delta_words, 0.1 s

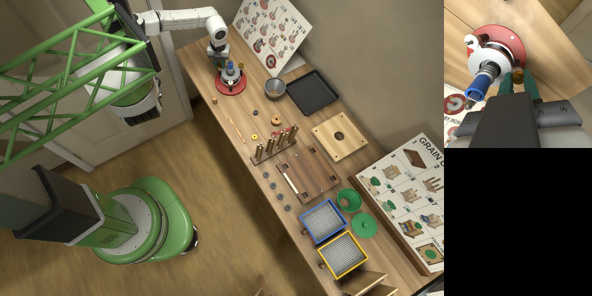R -56 1100 855, 0 100 0, -98 0 18, 24. Base. Camera 1203, -4 93 37, 100 4 0

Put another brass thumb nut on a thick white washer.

R right 0 cw 27 open 11 B500500500
